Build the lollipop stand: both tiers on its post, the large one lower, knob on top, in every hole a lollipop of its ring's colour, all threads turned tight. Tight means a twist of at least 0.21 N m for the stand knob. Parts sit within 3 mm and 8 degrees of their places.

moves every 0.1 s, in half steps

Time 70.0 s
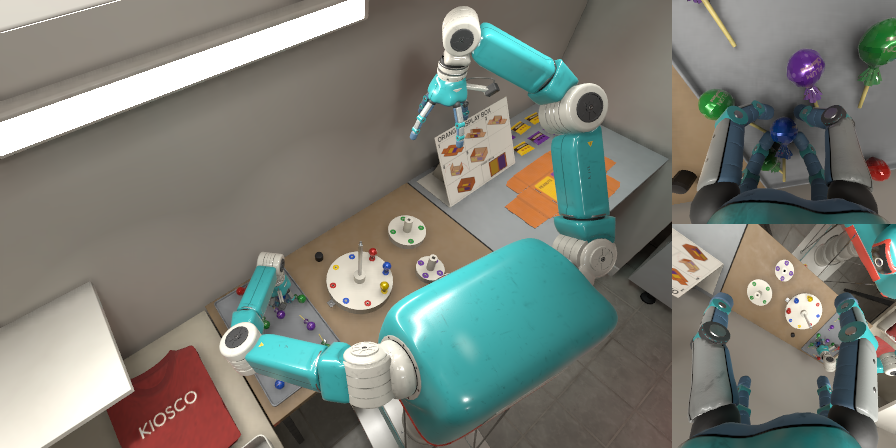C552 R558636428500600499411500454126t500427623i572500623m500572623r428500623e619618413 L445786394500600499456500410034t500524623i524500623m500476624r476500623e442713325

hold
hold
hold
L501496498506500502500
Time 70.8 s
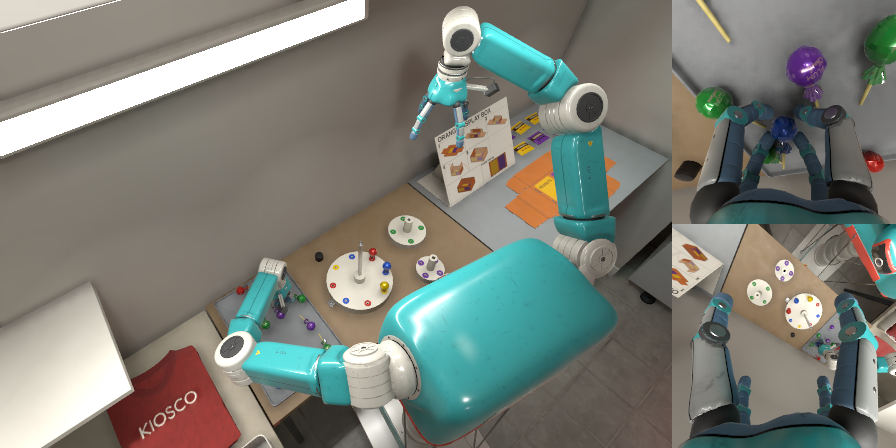C552 R558636428500600499411500454126t500427623i572500623m500572623r428500623e619618413 L445786395495599513456510411034t500524623i524500623m500476624r476500623e440713318

L499494502520502506500
L499496502514502505500
L500498500
L501498498502500501500
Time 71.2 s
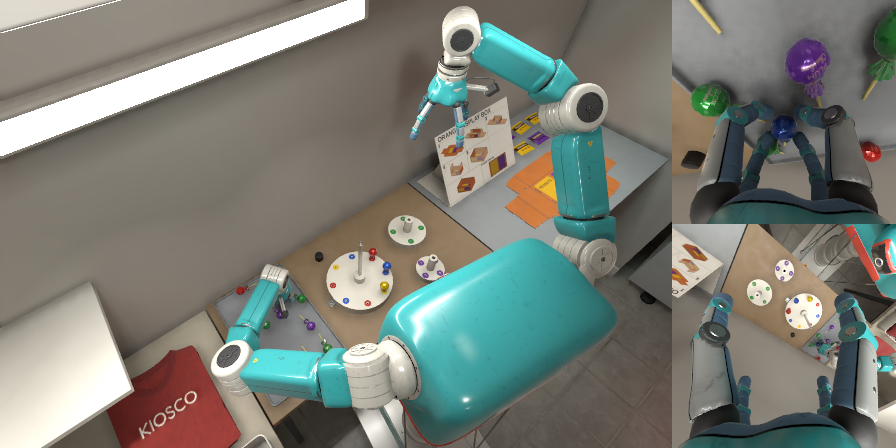C552 R558636428500600499411500454126t500427623i572500623m500572623r428500623e619618413 L444785395492597524455518413034t500524623i524500623m500476624r476500623e439714314

L501498498
hold
hold
L498498499494500498500
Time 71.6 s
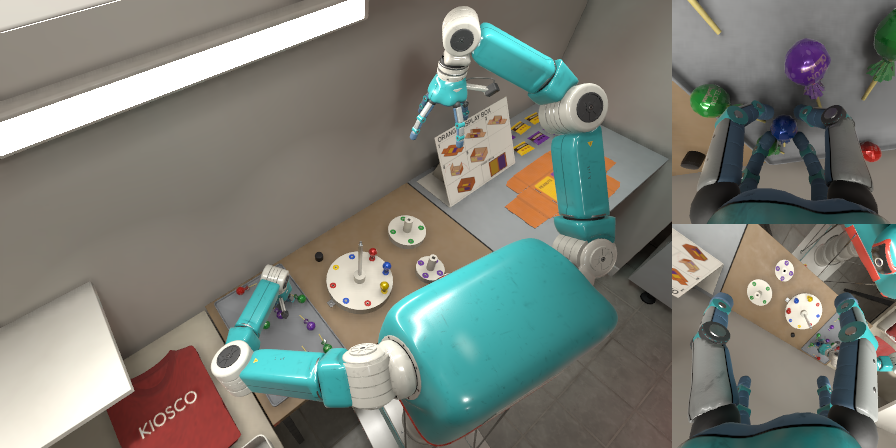C552 R558636428500600499411500454126t500427623i572500623m500572623r428500623e619618413 L445785395492597524455518413034t500524623i524500623m500476624r476500623e439714314

L497498501486500495500
L499500502485500494500
L500498500485502494500
hold
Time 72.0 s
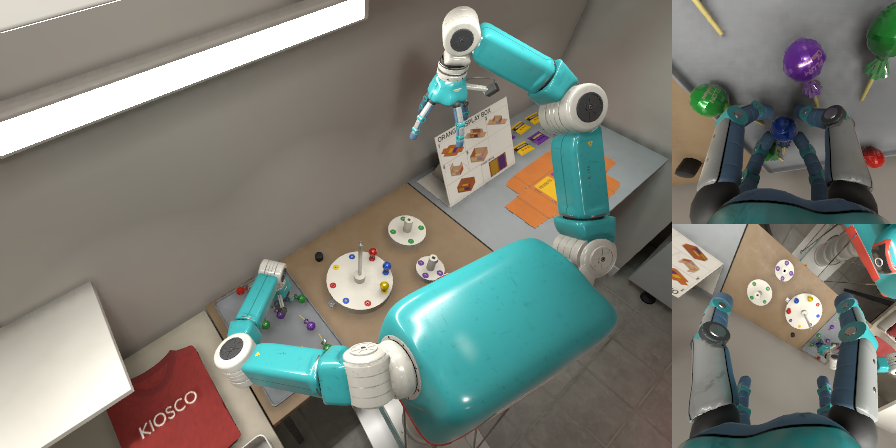C552 R558636428500600499411500454126t500427623i572500623m500572623r428500623e619618413 L444786395495599513455510411034t500524623i524500623m500476624r476500623e440713319

L500496500496500499500
hold
hold
L501498498
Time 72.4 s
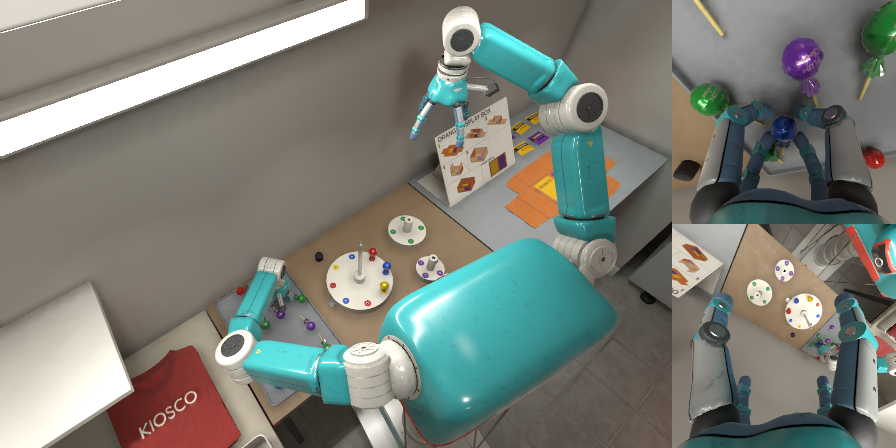C552 R558636428500600499411500454126t500427623i572500623m500572623r428500623e619618413 L444786395496599511455508411034t500524623i524500623m500476624r476500623e440713320

hold
Lt500495499i496500500m500505499r504500500
Lt500494499m500506499
Lt500495500i496500500m500506500r504500500
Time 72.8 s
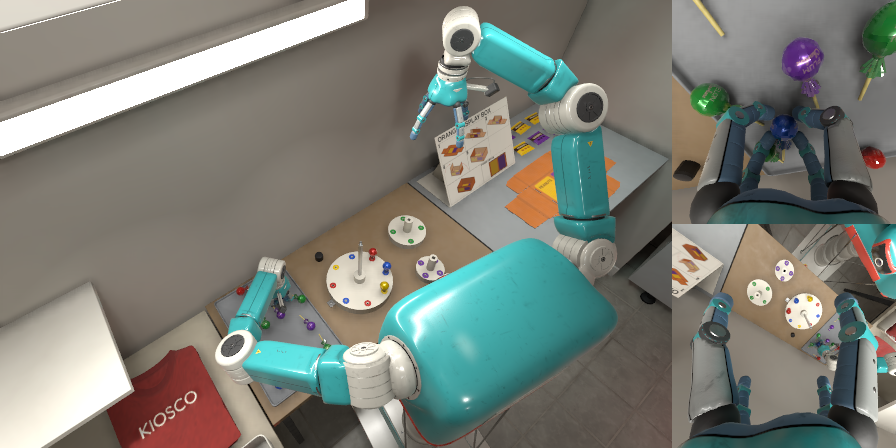C552 R558636428500600499411500454126t500427623i572500623m500572623r428500623e619618413 L444786395496599511455508411028t500520623i521500623m500479623r478500623e440713320

Lt500499500i495500500m500501500r505500500
Lt500501500r499500500
Lt500497499i497500499m500505498r503500499
Lt500491496i491500495m500513494r511500495
